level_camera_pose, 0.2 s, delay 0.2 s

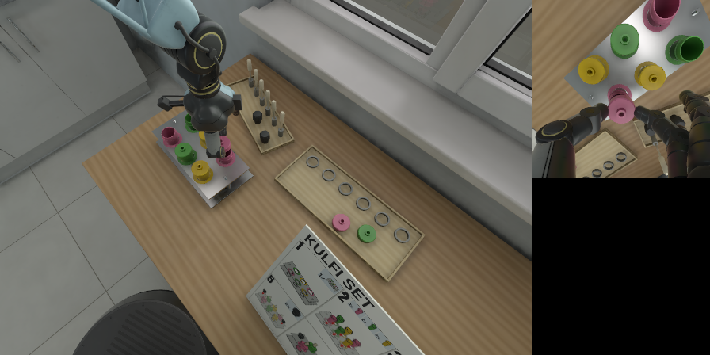R -122 551 374, 0 100 0, 1 0 100, 37, tips 0 -31 176, 30 95 176, 0 30 178, -30 97 176. Base. Camera 689, -2 90 44, 100 2 0
R469638344500600500501500600037t500500500i500500500m500500500r500500500 B500500500

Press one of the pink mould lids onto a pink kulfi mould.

R470643343498600500502500600023t500511497m500481495
